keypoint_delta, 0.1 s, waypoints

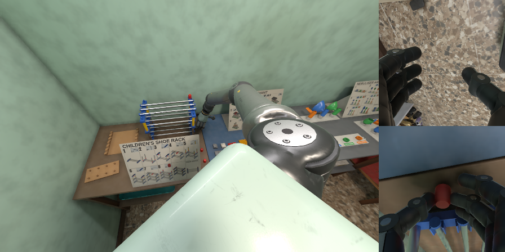R 72 806 648, -29 96 0, 1 0 -100, 15, tips 0 -16 145, 23 28 145, 0 16 143, -23 24 146. L -76 1092 -469, 2 91 -41, 25 39 88, 50, tips 0 34 145, 23 -33 147, 0 -33 147, -23 -33 147. Base. Head -41 52. Camera 1616, 0 78 62, 100 0 0

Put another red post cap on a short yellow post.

R510494495501499484501499514t500520491i500500500m500479490r500500500 L498500499504502506501499497t500500500i500500500m500500500r500500500 B500500500 E504498
